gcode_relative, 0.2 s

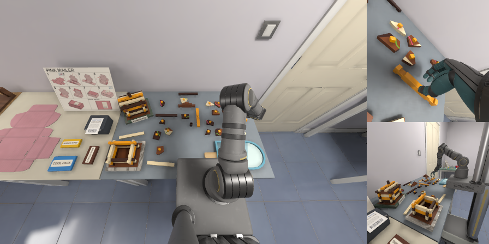R 488 -217 50, 0 0 -100, 100 -9 0, 22, tips 12 22 105, 18 57 105, 3 57 106. Base. Head 0 58. Camera 9 158 744, 53 0 -85, 0 -100 0

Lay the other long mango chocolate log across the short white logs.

G91 G1 X-1.2 Y0.3 Z-11.3 A0.0 B0.0 C0.0 S22.1
